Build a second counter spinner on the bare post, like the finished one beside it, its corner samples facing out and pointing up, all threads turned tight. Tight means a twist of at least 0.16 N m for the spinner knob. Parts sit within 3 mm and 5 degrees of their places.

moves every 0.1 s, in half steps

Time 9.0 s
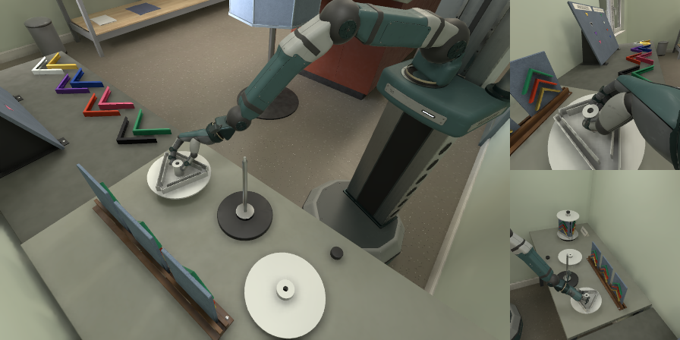C549 R444655390457563435417500555025t514526624i521566625m504567625e553562423

B501500500
B510500500
B525500500
B537500500
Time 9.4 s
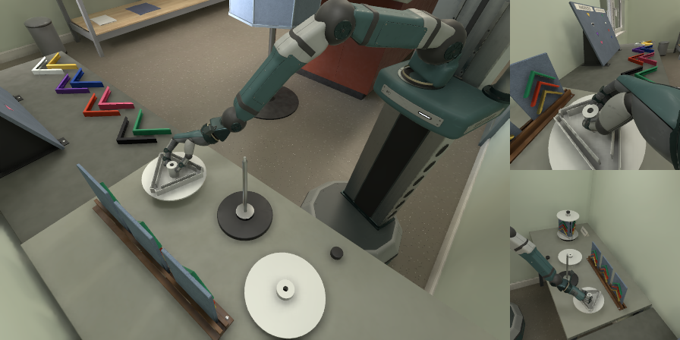C549 R438655386457563435417500555025t514526624i521566625m504567625e548562420

B541500500
B533500500
B518500500
R506494502
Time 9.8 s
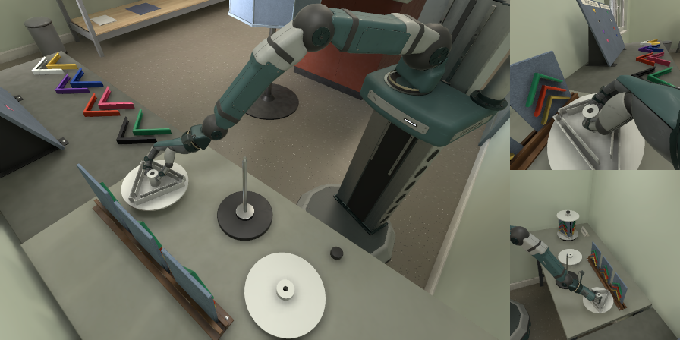C549 R427656380457563436417500555025t514526624i521566625m504567625e536562413

hold
hold
hold
Rt504519495
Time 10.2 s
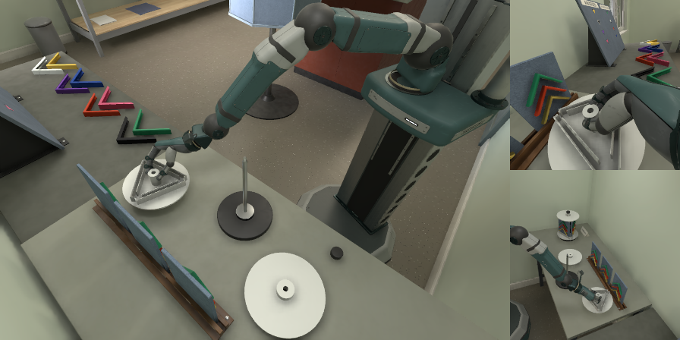C549 R428655380457563435417500555025t514526624i521566625m504567625e537562413

hold
hold
hold
R512482498
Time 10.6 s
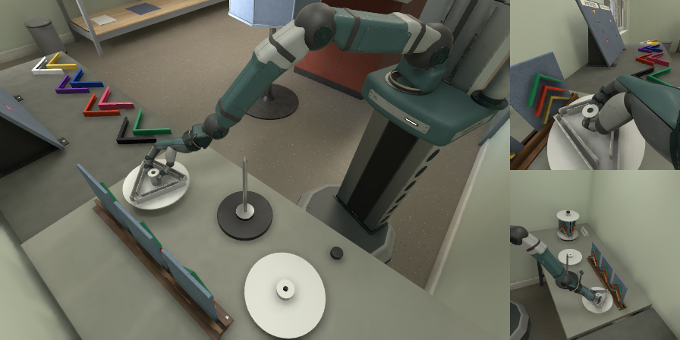C549 R429655380457563435417500555025t515526624i521566625m504567625e537562413

R523460497
R537434494501498498500
R550416491502496496500
R556408487
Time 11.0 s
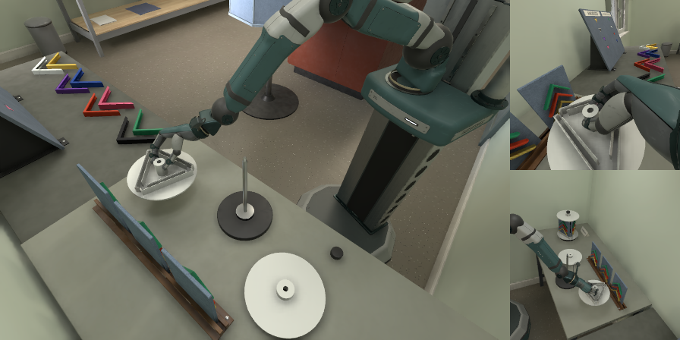C549 R437640379459564435416501554025t515526624i521566625m504567625e541546413

R559408484499496497500
R560408482500496496500
R561408480502494496500
R564408477501494498500
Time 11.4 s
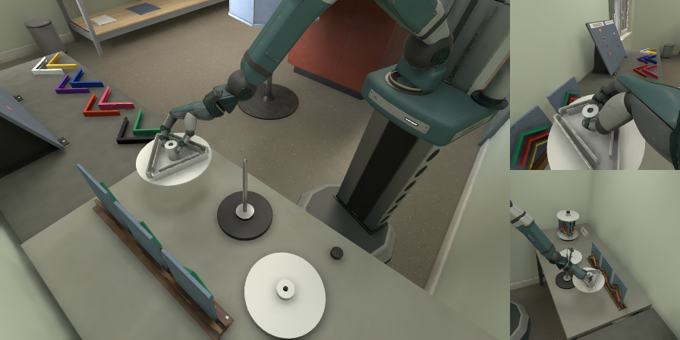C549 R451620376462565434414502551025t515526624i521566625m504567625e553526413

R566412474499494497500
R572418470499492497500
R578426466501490498500
R587440465501490498500
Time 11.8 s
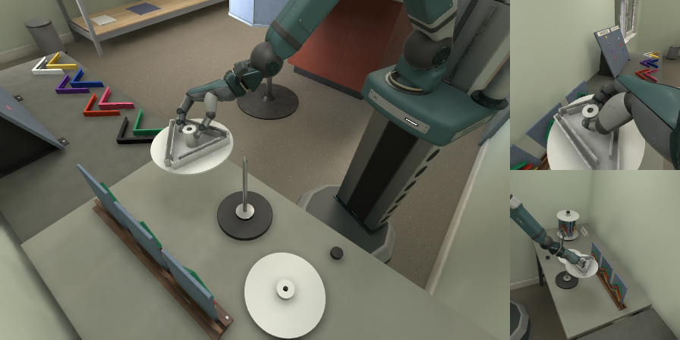C549 R467603370467565432411503546025t515526624i521566625m504567625e569511415

R595456462500488500500
R600470460500486500500
R602484461498486499500
R593496466497488501500
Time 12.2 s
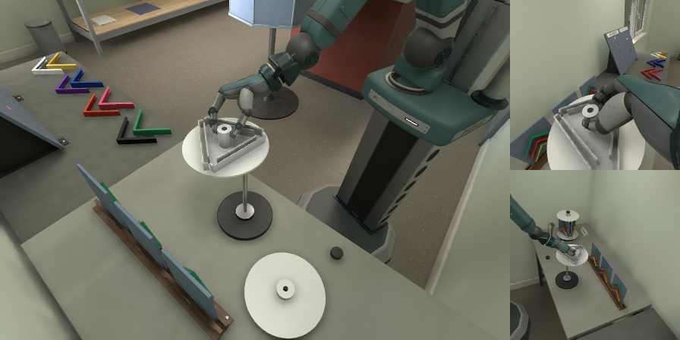C549 R488598363473564428407503538025t515526624i521566625m504567625e584502416

R575508471499488502500
R545520480500492500500
R520524489
R507516494
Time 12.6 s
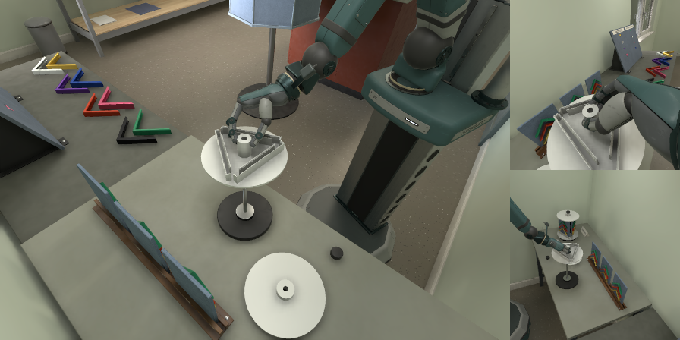C549 R497602360476564427406502533025t515526624i521566625m504567625e587501415

hold
hold
Rm501494497
R500500500
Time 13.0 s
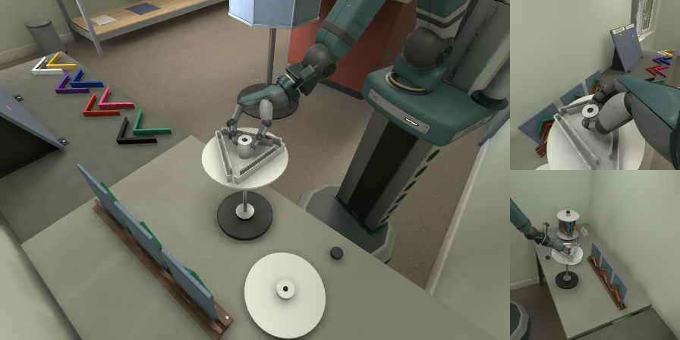C549 R497602359476564427406502533025t515526624i521566625m504567625e586501415

R500502500502498501500
R500504500505496504500
R500506500
R500508500
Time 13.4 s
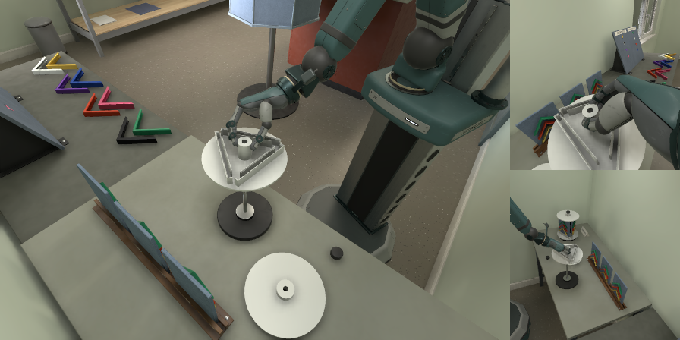C549 R497603359476565428405500532025t515526624i521566625m505567624e586502414

R500510500
R500510500
R500508500
R502508501
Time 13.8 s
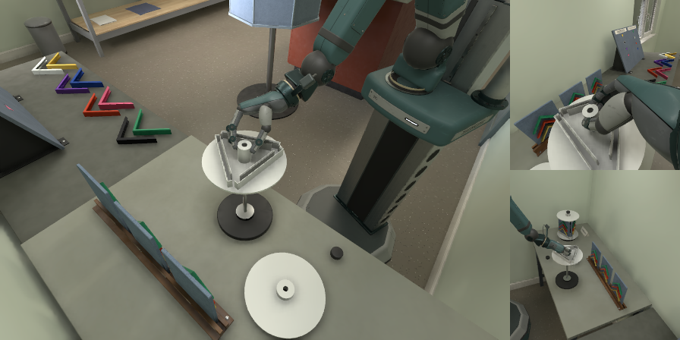C549 R497606359476565428405500532025t515526624i521566625m505567624e584503413

R502510501
R501510503
R499508502
R500506500
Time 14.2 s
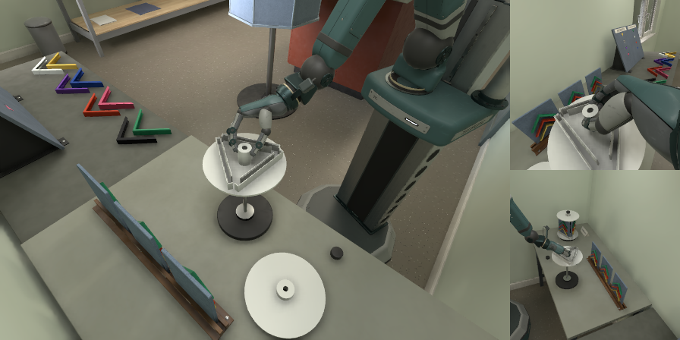C549 R497608359476565428405500532025t515526624i521566625m505567624e582504412

hold
hold
hold
R502518501
R500540500
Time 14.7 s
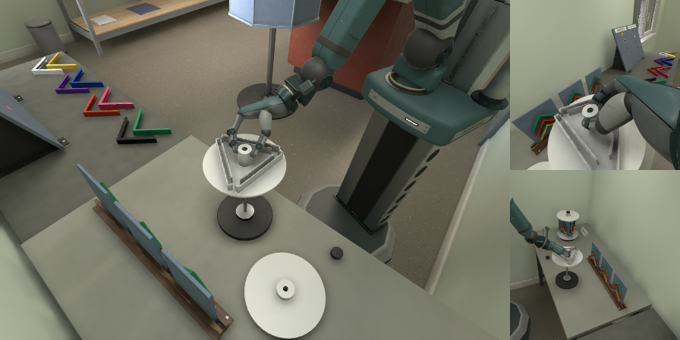C549 R497610359476565428405500532025t516526624i521566625m505567624e581505412

R498562499
R500578500
R500586500
R500590500
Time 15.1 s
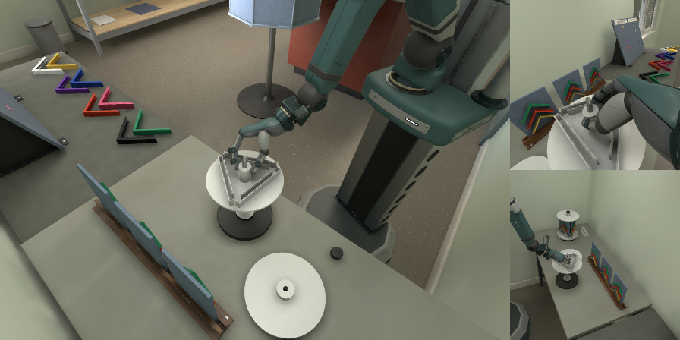C549 R497626359476565428405500532025t515526624i521566625m505567624e569514406

R500588500
R500588500
R499588502
R499586502
